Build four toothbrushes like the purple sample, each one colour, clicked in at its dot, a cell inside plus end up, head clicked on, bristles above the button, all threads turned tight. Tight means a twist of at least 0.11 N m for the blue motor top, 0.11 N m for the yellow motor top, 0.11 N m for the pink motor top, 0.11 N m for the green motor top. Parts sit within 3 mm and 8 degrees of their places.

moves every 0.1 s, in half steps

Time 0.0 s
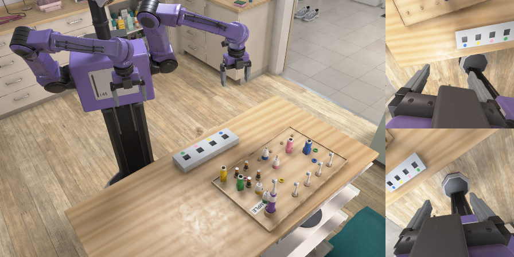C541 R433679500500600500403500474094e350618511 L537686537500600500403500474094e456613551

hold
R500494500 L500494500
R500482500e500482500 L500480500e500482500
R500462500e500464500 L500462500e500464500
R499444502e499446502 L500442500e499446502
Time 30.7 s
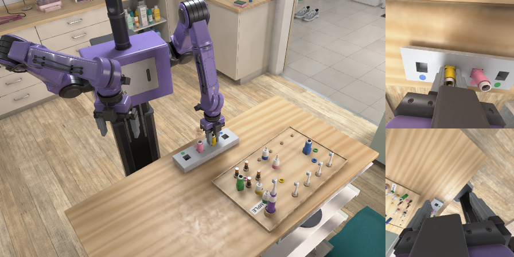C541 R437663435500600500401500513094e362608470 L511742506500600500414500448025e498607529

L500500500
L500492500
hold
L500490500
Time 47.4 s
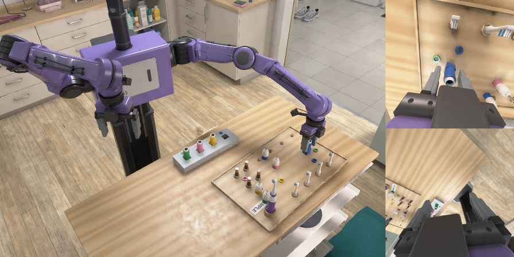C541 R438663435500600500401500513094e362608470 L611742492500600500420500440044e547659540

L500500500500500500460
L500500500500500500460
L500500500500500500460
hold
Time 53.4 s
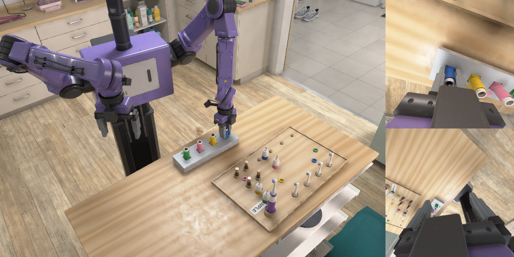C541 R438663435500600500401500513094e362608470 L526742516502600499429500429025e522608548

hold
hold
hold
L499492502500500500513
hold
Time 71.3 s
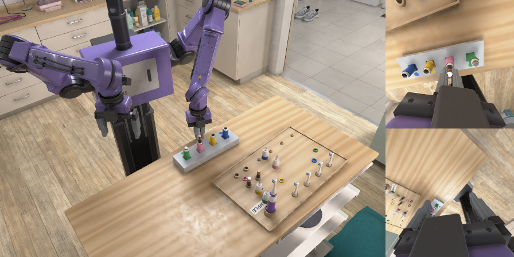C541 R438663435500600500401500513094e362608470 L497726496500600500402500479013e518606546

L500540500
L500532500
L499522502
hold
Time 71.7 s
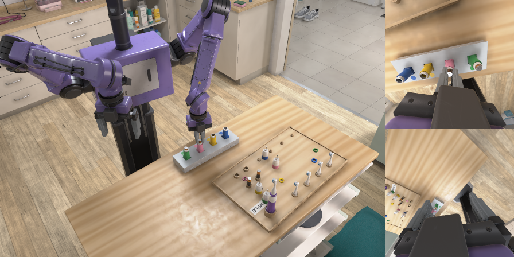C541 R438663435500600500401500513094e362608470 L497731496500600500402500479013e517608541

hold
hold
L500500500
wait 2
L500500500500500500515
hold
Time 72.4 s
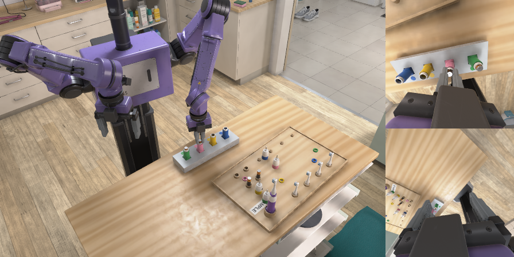C541 R438663435500600500401500513094e362608470 L497731496500600500402500479014e517608541

hold
hold
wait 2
L500482500
L505466496e515494532
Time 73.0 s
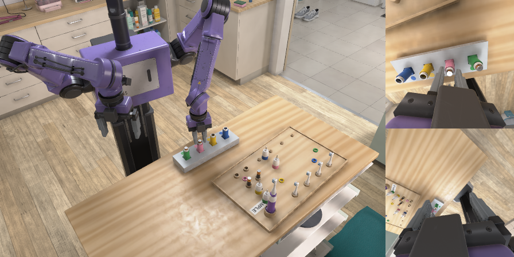C541 R438663435500600500401500513094e362608470 L497730496500600500402500479028e517608541

L523458487500498500500
L548464471500496500503
L577482452500494500500
L602500433500494500500
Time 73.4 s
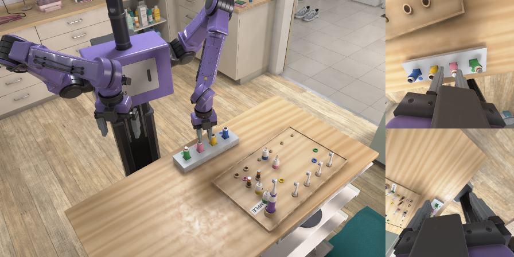C541 R438663435500600500401500513094e362608470 L504725491500600500403500477031e521608546

L617514424500492500500
L625520420500492500500e553560475
L627520421500492500500e550564471
L629520420498492499500e545568468
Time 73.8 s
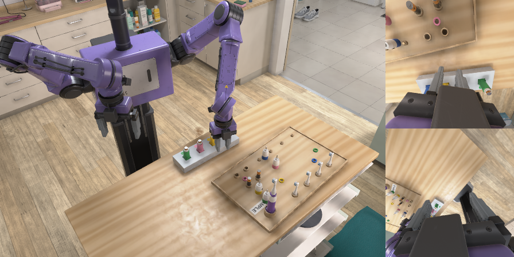C541 R438663435500600500401500513094e362608470 L522728479499600501404500473031e529616543

L629520420498492499500e539568463
L628520419498492499500e530570458
L625520420498492499500e526576453
L621522422499492497500e519578450
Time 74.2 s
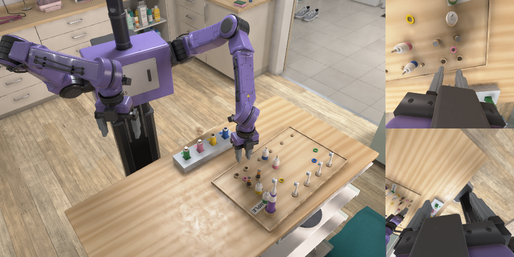C541 R438663435500600500401500513094e362608470 L541731467499600501405500469031e534627537

L603520434499492497500
L579520449
L547520469498496499500
L524520482
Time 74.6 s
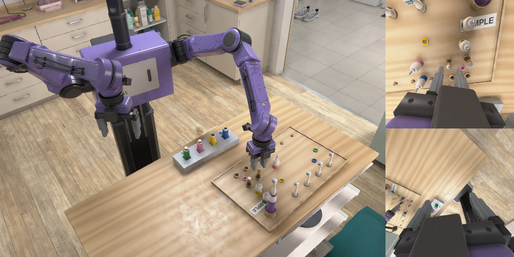C541 R438663435500600500401500513094e362608470 L553734459500600501406500466031e535637530

L509514494
hold
hold
hold
hold
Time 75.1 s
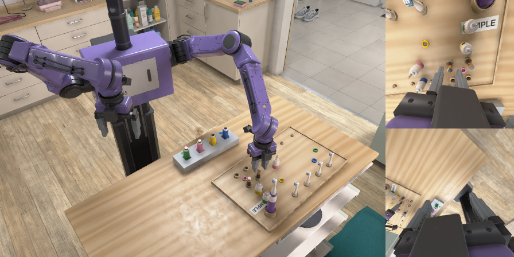C541 R438663435500600500401500513094e362608470 L554735459500600500406500466031e536639529

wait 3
L500508500
L498516499
L498524499
L500526500
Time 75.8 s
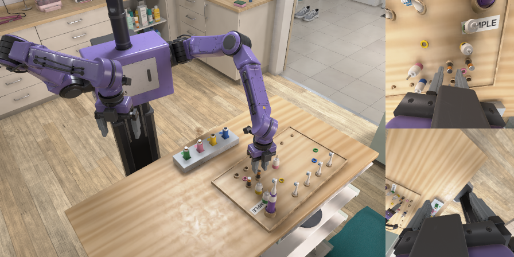C541 R438663435500600500401500513094e362608470 L554737458500600500406500466031e536640529

hold
hold
hold
L500502500500500500469
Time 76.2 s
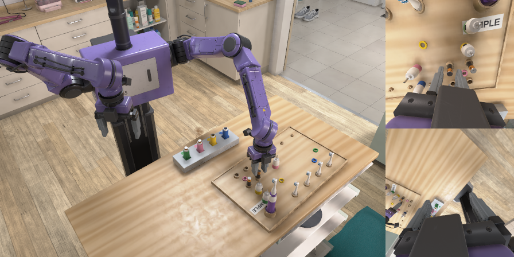C541 R438663435500600500401500513094e362608470 L554739458500600500406500466031e536641528

hold
hold
hold
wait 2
L498484499
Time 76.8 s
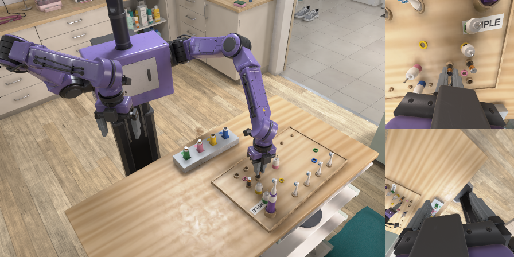C541 R438663435500600500401500513094e362608470 L554739458500600500406500466013e536641528

L495466504
L483446518
L465438539
L441438564e499422564
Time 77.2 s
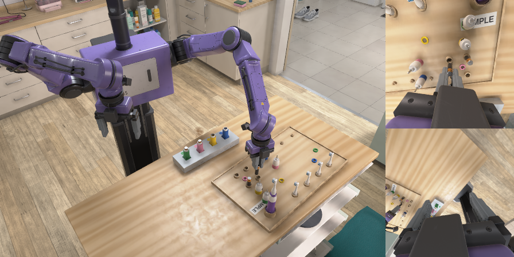C541 R438663435500600500401500513094e362608470 L551732461500600500406500466013e535636531

L422444585500498500500e495414576
L411448599e490414584
L405452605e484416585
L403452606502498501500e477422586
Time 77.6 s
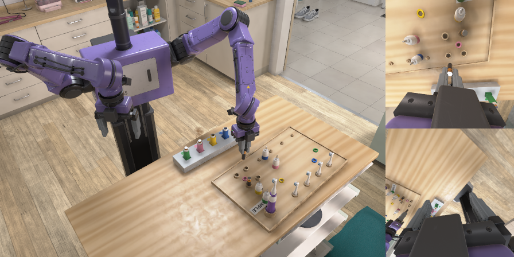C541 R438663435500600500401500513094e362608470 L539724475501600499406500465013e534622543

L402454608e472428587
L402454608503498502500e467432586
L401456607502498501500e462438587
L403464606502498501500e460446582
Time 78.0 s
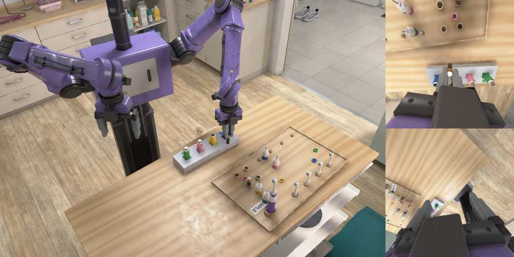C541 R438663435500600500401500513094e362608470 L524717491501600499407500464013e530611556

L406478603502496501500e460454575
L421496587
L440512566
L465522539
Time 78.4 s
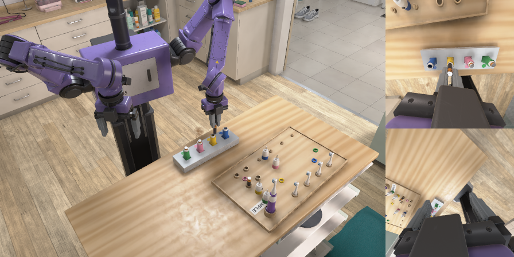C541 R438663435500600500401500513094e362608470 L513716504500600499407500463013e524605566

L482524519
hold
L498510503
hold
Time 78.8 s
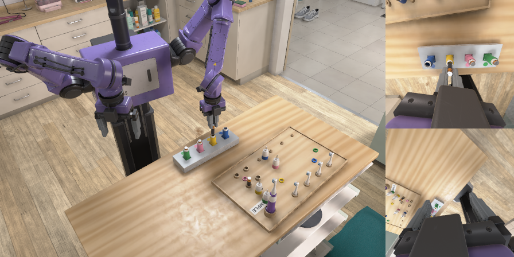C541 R438663435500600500401500513094e362608470 L511719506500600500407500463013e524605565

hold
L500500500
hold
hold
hold
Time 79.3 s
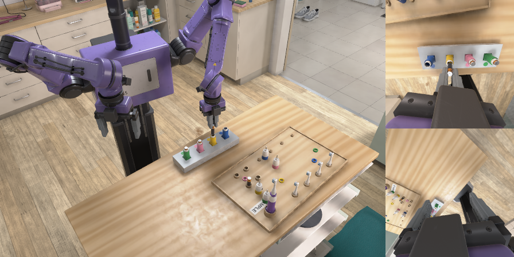C541 R438663435500600500401500513094e362608470 L511719506500600500407500463013e524605564

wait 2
L500500500
L500502500
L503506499
L502510501
L502518501
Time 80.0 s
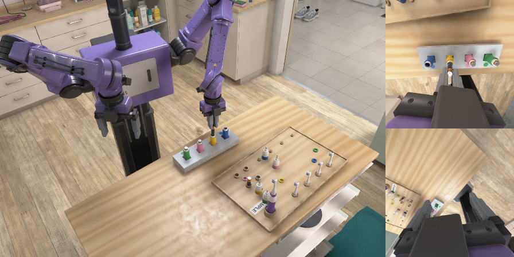C541 R438663435500600500401500513094e362608470 L512720506500600500407500463013e524605564

L500528500
L500536500
L498542499
L500542500e507514464
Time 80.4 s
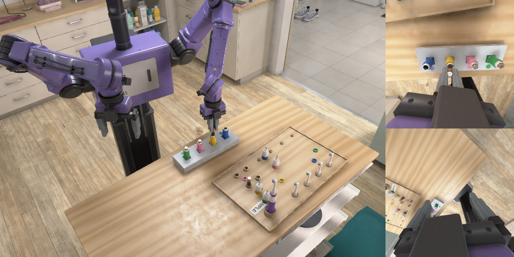C541 R438663435500600500401500513094e362608470 L512725506500600500407500463013e524606559

L500540500
L500532500
L500522500
L500512500
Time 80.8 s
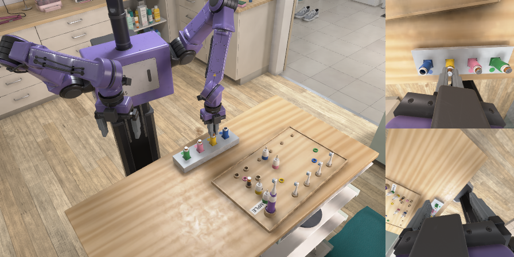C541 R438663435500600500401500513094e362608470 L512730506500600500407500463013e525608555

hold
hold
hold
L500500500500500500515
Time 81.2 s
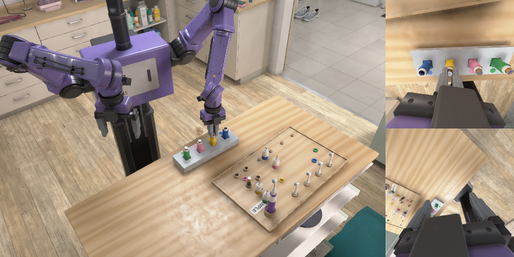C541 R438663435500600500401500513094e362608470 L512731506500600500407500463013e525608554

hold
hold
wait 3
L507484486500498500500
L518468469500496500500
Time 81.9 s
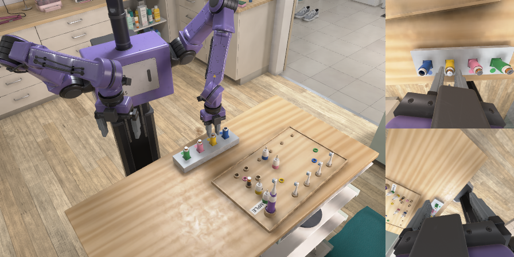C541 R438663435500600500401500513094e362608470 L512731506500600500407500463028e525608554

L537460436500492500500
L552462410500488500503e521522483
L565478387500486500500e523536455
L573490375500484500500e523544436
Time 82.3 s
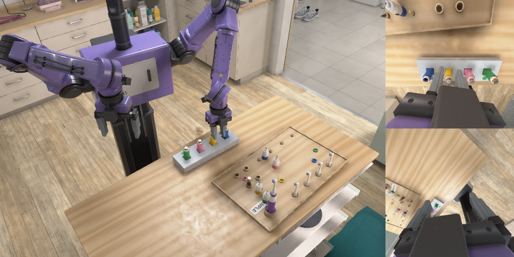C541 R438663435500600500401500513094e362608470 L518725494500600500409500458031e527610553

L575502372500482500500e517552423
L575508372500482500500e515558416
L573518371498482499500e511566411
L574528369498482499500
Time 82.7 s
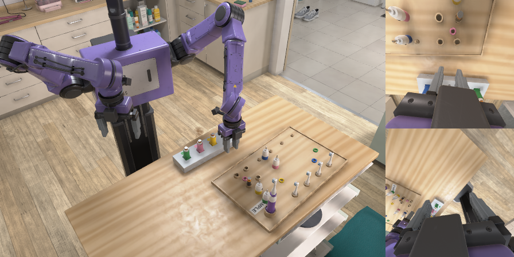C541 R438663435500600500401500513094e362608470 L529726475500600501413500450031e530619540

L573540371498484499500
L573550375498484499500
L559542395498486499500
L546530420
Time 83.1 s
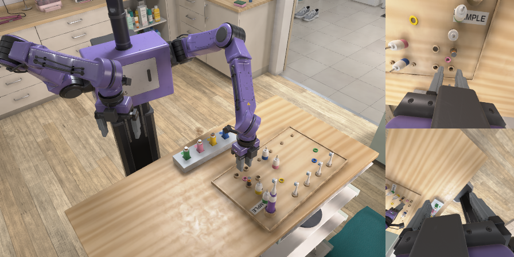C541 R438663435500600500401500513094e362608470 L540732456500600501418501443031e529632526

L528520451
L514516476
L506512492498498499500
L502508497
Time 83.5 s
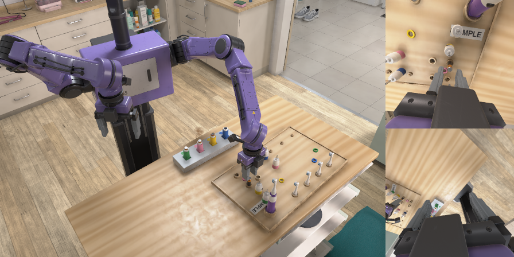C541 R438663435500600500401500513094e362608470 L543735450500600501419500441031e528639521

hold
hold
hold
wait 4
L500508500
